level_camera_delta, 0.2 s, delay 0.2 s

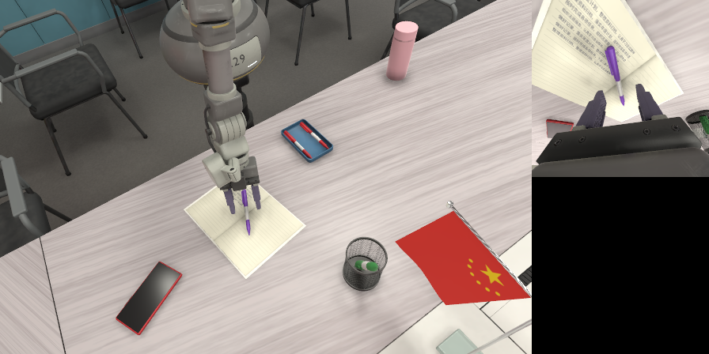R -130 720 469, 5 95 -31, 99 0 15, 54. Camera 762, -8 79 61, 99 11 0

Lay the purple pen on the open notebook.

R497424526500500500516
